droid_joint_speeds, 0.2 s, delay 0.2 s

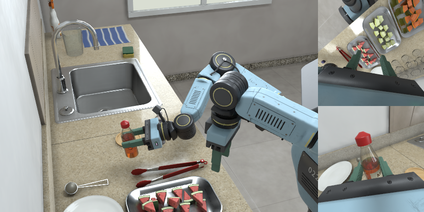R joints -52 130 45 110 -157 60 105, 615 -333 1091, 94 -25 -25, -25 -97 1, 44. L joints 141 -2 -117 54 -33 102 3, 428 -8 1237, -1 0 -100, 73 68 -1, 55. Torso joints 219. Camera 772 580 1841, -24 -80 -55, -96 29 0

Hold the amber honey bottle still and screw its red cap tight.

[-0.31, 0.09, -0.03, -0.46, -0.08, -0.03, 0.18, 0.69, 0.13, -0.08, -0.27, -0.02, 0.25, -0.05, 1.55, 0.50, 0.000]
